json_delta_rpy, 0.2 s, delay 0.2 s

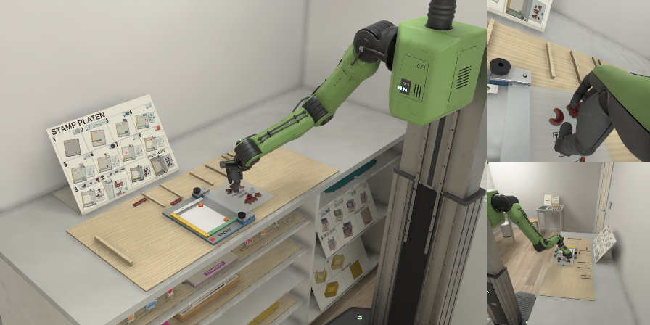R 308 -510 45, 0 -3 -100, -40 -92 3, 16, tips 18 25 106, 17 69 108, 6 43 72, -10 40 63. Base. Camera 1352 770 1067, -57 -66 -49, -77 64 2

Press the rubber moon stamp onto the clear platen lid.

{"arm": {"middle": {"middle_x": 0.0, "middle_y": -0.2, "middle_z": 1.3}}}
